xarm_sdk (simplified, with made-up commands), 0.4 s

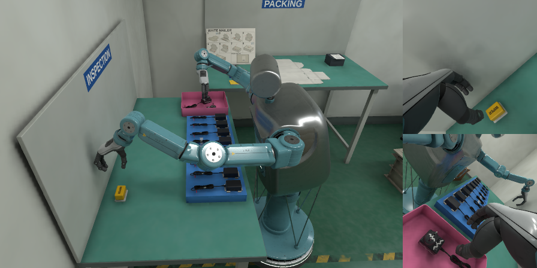R 409 -410 133, 0 1 -100, 0 100 1, 53, tips 15 12 124, 21 81 125, 4 80 125. L 781 238 164, -2 0 -100, -100 0 2, 50, tips 15 -14 124, 21 -80 125, 4 -79 125. Base. Camera 485 1011 838, -3 -82 -57, -100 4 0
right.set_servo_cartesian([409.2, -409.6, 132.5, 179.5, -0.2, 179.7])
right.set_gripper_position(470)
right.move_thumb(15.1, 12.5, 124.4)
right.move_index(20.8, 80.6, 125.4)
right.move_middle(3.9, 80.5, 124.9)
left.set_servo_cartesian([781.1, 238.1, 164.0, 179.0, 0.0, -90.0])
left.set_gripper_position(447)
left.move_thumb(15.2, -14.0, 124.3)
left.move_index(21.0, -79.5, 125.2)
left.move_middle(4.1, -79.5, 124.9)
base.move(0.0, 0.0, 0.0)

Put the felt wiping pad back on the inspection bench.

finish()
